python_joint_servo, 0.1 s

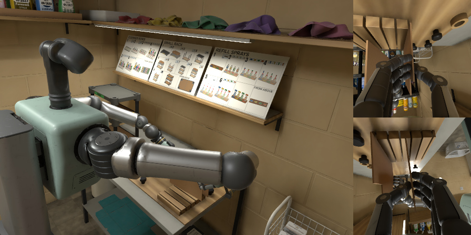R joints 101 66 -124 89 -40 56 -53, 513 -282 959, -7 82 -57, -100 -4 6, 0, tips 0 -9 144, 23 7 147, 0 7 147, -23 8 146. L joints 77 29 -99 87 -22 11 -32, 608 -89 920, 16 -81 -56, 98 9 16, 0, tips 0 8 145, 23 -8 146, 0 -9 146, -23 -8 147. Torso joints 742. Base. Camera -271 -747 1619, 72 58 -37, 64 -76 6
right.servo_j([1.760, 1.146, -2.156, 1.546, -0.694, 0.976, -0.920])
right.gripper.move(0.000)
right.move_thumb(0.000, -0.009, 0.144)
right.move_index(0.023, 0.007, 0.147)
right.move_middle(0.000, 0.007, 0.147)
right.move_ring(-0.023, 0.008, 0.146)
left.servo_j([1.341, 0.501, -1.721, 1.511, -0.391, 0.192, -0.567])
left.gripper.move(0.000)
left.move_thumb(0.000, 0.008, 0.145)
left.move_index(0.023, -0.008, 0.146)
left.move_middle(0.000, -0.009, 0.146)
left.move_ring(-0.023, -0.008, 0.147)
torso.move(0.742)
base.move(0.000, 0.000, 0.000)

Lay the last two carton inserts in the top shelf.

right.servo_j([1.760, 1.146, -2.156, 1.546, -0.694, 0.975, -0.920])
right.move_thumb(0.000, 0.004, 0.138)
right.move_index(0.023, -0.002, 0.143)
right.move_middle(0.000, -0.002, 0.143)
right.move_ring(-0.023, 0.000, 0.143)
left.servo_j([1.387, 0.428, -1.739, 1.350, -0.481, 0.433, -0.593])
left.move_thumb(0.000, -0.007, 0.137)
left.move_index(0.023, -0.001, 0.143)
left.move_middle(0.000, -0.002, 0.143)
left.move_ring(-0.023, 0.000, 0.142)
